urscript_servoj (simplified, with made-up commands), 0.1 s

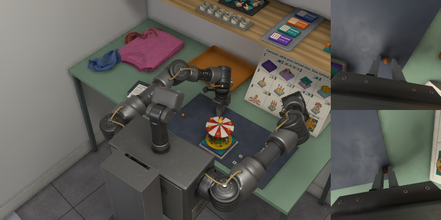R joints 98 14 -127 52 -66 28 -134, 673 -269 21, 0 0 -100, 100 -9 0, 13. L joints 100 -1 -129 54 -62 30 63, 655 114 23, 0 0 -100, 100 5 0, 30. Torso joints 626. Base. Camera -653 -635 1566, 53 46 -71, 61 -79 -5
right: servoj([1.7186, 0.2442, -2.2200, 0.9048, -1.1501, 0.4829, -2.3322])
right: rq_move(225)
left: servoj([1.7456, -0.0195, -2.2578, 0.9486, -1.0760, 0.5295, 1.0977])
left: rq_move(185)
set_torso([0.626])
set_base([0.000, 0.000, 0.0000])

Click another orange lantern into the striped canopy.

right: rq_move(255)
left: servoj([1.7433, -0.0209, -2.2592, 0.9452, -1.0749, 0.5296, 1.0966])
left: rq_move(255)
set_base([0.000, 0.000, 0.0003])
